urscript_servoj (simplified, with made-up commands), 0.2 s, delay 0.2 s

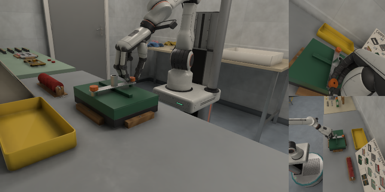R joints -17 -16 126 -39 47 32, 519 92 938, -1 -2 -100, 98 -19 0, 20, tips 22 46 176, 33 89 178, 9 85 178, -15 61 79, -31 59 72. Torso joints 361. Camera 1016 686 1145, -65 -67 -35, -73 68 4
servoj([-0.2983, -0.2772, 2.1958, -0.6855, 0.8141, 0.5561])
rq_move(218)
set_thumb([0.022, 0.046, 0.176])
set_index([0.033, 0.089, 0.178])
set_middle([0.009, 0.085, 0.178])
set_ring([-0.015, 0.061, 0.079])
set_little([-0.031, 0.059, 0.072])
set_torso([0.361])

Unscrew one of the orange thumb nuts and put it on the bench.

servoj([-0.1517, -0.2927, 2.2086, -0.1751, 0.6739, -0.1702])
rq_move(246)
set_thumb([0.022, 0.056, 0.173])
set_index([0.033, 0.084, 0.177])
set_middle([0.009, 0.079, 0.176])
set_little([-0.030, 0.059, 0.073])
